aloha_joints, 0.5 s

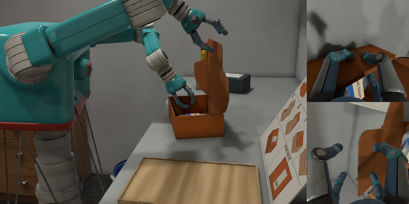R joints 112 35 -76 92 62 -84 -54, 585 -23 315, 75 1 -66, -48 68 -54, 80, tips 0 -47 123, 46 0 123, 0 46 123, -46 0 123. L joints 87 47 -89 114 49 -73 -38, 517 137 50, 55 0 -84, 58 72 38, 21, tips 0 17 124, 19 0 123, 0 -18 123, -19 0 123. Torso joints 309. Base. Camera 354 -1105 447, 2 96 -30, 100 -3 -4
[1.515, 0.822, -1.559, 1.986, 0.847, -1.277, -0.663, 0.17, 0.000, 0.017, 0.124, 0.019, 0.000, 0.123, 0.000, -0.018, 0.123, -0.019, 0.000, 0.123, 1.961, 0.615, -1.327, 1.609, 1.090, -1.458, -0.934, 0.63, 0.000, -0.047, 0.123, 0.046, 0.000, 0.123, 0.000, 0.046, 0.123, -0.046, 0.000, 0.123, 0.309, 0.000, 0.000, 0.000]

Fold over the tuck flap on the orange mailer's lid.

[1.515, 0.822, -1.559, 1.985, 0.847, -1.276, -0.663, 0.12, 0.000, 0.017, 0.123, 0.017, 0.000, 0.123, 0.000, -0.013, 0.123, -0.012, 0.000, 0.123, 1.961, 0.615, -1.327, 1.609, 1.090, -1.459, -0.934, 0.64, 0.000, -0.047, 0.123, 0.046, 0.000, 0.123, 0.000, 0.047, 0.123, -0.046, 0.000, 0.123, 0.309, 0.000, 0.000, 0.000]
